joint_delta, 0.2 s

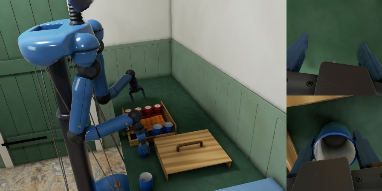R joints -12 -26 127 -1 -92 7, 309 -172 56, 17 2 -99, 9 -100 0, 66. L joints 47 -7 115 8 -99 -130, 339 445 75, 21 2 -98, -97 -8 -21, 90. Torso joints 729. Base. Camera 231 -1323 955, 7 90 -44, 99 -12 -8

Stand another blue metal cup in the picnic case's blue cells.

R498498500500502502496 B500500500
